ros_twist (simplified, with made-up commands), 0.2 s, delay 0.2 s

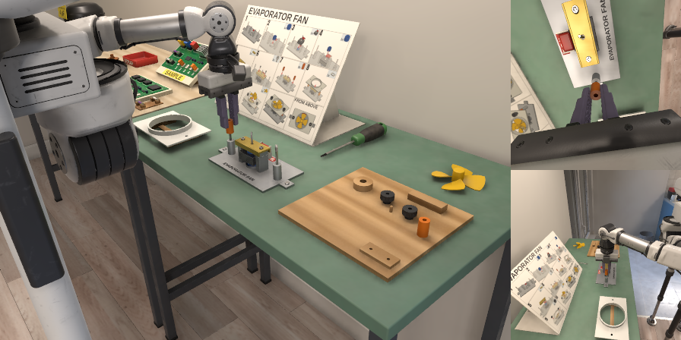R 582 193 80, 0 0 -100, -100 -6 0, 16. Base. Camera 96 -648 483, 48 73 -48, 82 -57 -6

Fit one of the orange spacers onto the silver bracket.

twist: {linear: {x: 0.000, y: 0.000, z: -0.022}, angular: {x: 0.00, y: 0.00, z: 0.00}}
gripper: {position: 0.012}
cmd_vel: {linear: {x: 0.000, y: 0.000}, angular: {z: 0.00}}
